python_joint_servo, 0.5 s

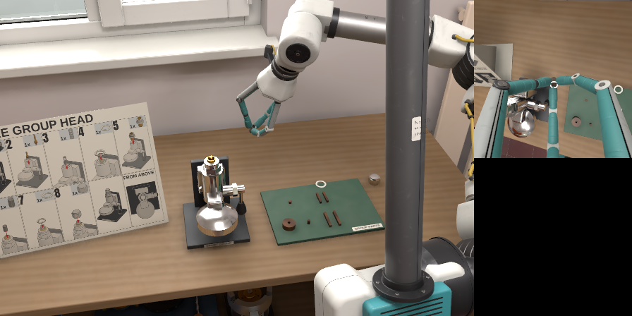R joints 146 24 -100 90 -71 76 6, 631 61 228, 40 20 -90, -42 -83 -37, 8, tips 0 -9 199, 10 6 199, -8 5 199. Torso joints 141. Base. Camera -351 365 928, 76 -20 -61, -27 -96 -2
arm.servo_j([2.555, 0.414, -1.749, 1.568, -1.243, 1.326, 0.097])
arm.gripper.move(0.008)
arm.move_thumb(0.000, -0.009, 0.199)
arm.move_index(0.010, 0.006, 0.199)
arm.move_middle(-0.008, 0.005, 0.199)
torso.move(0.141)
base.move(0.000, 0.000, 0.000)

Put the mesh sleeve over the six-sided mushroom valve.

arm.servo_j([2.500, -0.072, -1.714, 0.961, -1.008, 1.780, -0.490])
arm.gripper.move(0.000)
arm.move_thumb(0.000, 0.001, 0.196)
arm.move_index(-0.004, 0.000, 0.194)
arm.move_middle(0.005, -0.003, 0.193)
